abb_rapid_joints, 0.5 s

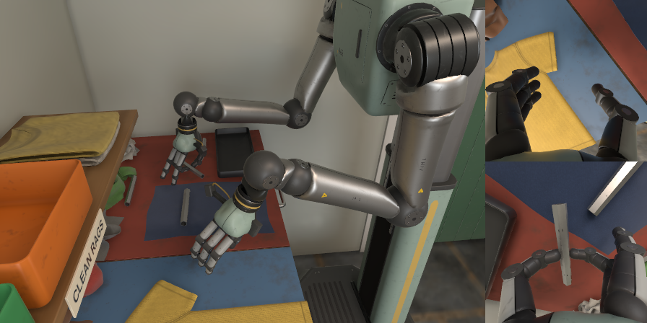R joints 17 -1 -10 91 5 -104 -34, 563 -168 848, 6 0 -100, 77 63 5, 11, tips 0 -17 129, 23 78 145, 0 12 131, -23 88 140. L joints -9 -1 3 129 14 -94 29, 471 267 914, 42 -1 -91, -63 -72 -29, 84, tips 0 52 145, 23 -50 147, 0 -50 147, -23 -50 147. Torso joints 811. Base. Camera 444 830 1511, -5 -84 -54, -100 7 -3
T_ROB_R: MoveAbsJ [16.7,-1.0,-10.1,91.1,5.2,-104.0,-34.0], vmax, fine, tool0;
T_ROB_R: g_MoveTo 10.7;
T_ROB_R: Set_thumb [0.0,-16.5,128.7];
T_ROB_R: Set_index [23.0,78.0,145.4];
T_ROB_R: Set_middle [0.0,11.9,130.5];
T_ROB_R: Set_ring [-23.0,88.5,140.4];
T_ROB_L: MoveAbsJ [-9.4,-1.1,2.9,128.7,14.1,-94.3,28.7], vmax, fine, tool0;
T_ROB_L: g_MoveTo 84.3;
T_ROB_L: Set_thumb [0.0,52.0,145.2];
T_ROB_L: Set_index [23.0,-49.9,146.6];
T_ROB_L: Set_middle [0.0,-50.0,146.6];
T_ROB_L: Set_ring [-23.0,-50.0,146.6];
Set_torso [811.4];
Set_base [0.0,0.0,0.0];

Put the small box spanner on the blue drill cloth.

T_ROB_R: MoveAbsJ [15.1,-0.8,-19.7,93.2,12.8,-103.2,-16.9], vmax, fine, tool0;
T_ROB_R: g_MoveTo 0.0;
T_ROB_R: Set_thumb [0.0,-12.6,126.4];
T_ROB_R: Set_index [23.0,77.9,145.4];
T_ROB_R: Set_middle [0.0,5.2,127.3];
T_ROB_R: Set_ring [-23.0,89.1,140.0];
T_ROB_L: g_MoveTo 84.8;
T_ROB_L: Set_thumb [0.0,52.1,145.2];
T_ROB_L: Set_index [23.0,-49.8,146.4];
T_ROB_L: Set_middle [0.0,-49.8,146.4];
T_ROB_L: Set_ring [-23.0,-49.8,146.4];
Set_base [0.1,0.0,0.0];
